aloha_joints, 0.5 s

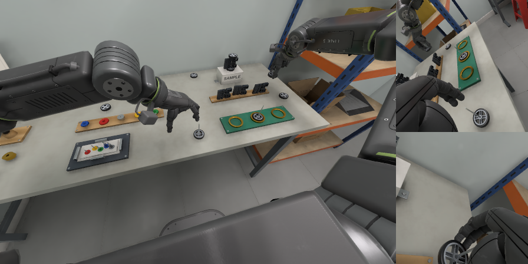R joints -45 130 20 71 -78 42 -136, 610 -509 899, 0 0 -100, 86 -51 0, 37, tips 13 12 105, 20 62 105, 5 62 105, -9 36 47, -18 35 43. L joints 98 31 -80 122 89 -64 24, 381 -41 933, 0 0 -100, -32 95 0, 75, tips 12 5 105, 20 -83 106, 5 -83 105, -8 -34 55, -18 -33 50. Torso joints 560. Base. Camera 125 -20 1223, 59 -15 -80, -25 -97 0
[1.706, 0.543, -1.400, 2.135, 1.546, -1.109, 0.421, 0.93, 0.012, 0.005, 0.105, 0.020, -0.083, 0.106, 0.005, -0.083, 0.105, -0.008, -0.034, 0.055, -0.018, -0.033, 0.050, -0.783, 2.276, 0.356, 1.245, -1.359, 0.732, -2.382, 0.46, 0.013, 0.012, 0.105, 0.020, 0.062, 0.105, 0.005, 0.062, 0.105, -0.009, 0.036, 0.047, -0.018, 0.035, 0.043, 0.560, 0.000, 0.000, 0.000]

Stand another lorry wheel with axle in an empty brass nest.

[1.693, 0.488, -1.433, 2.092, 1.478, -1.100, 0.481, 0.93, 0.012, 0.005, 0.105, 0.020, -0.082, 0.106, 0.005, -0.082, 0.105, -0.008, -0.034, 0.055, -0.018, -0.033, 0.049, -0.657, 2.223, 0.281, 1.396, -1.440, 0.729, -2.321, 0.27, 0.014, 0.023, 0.103, 0.019, 0.056, 0.104, 0.005, 0.057, 0.103, -0.009, 0.036, 0.047, -0.018, 0.034, 0.043, 0.560, 0.000, 0.000, 0.000]
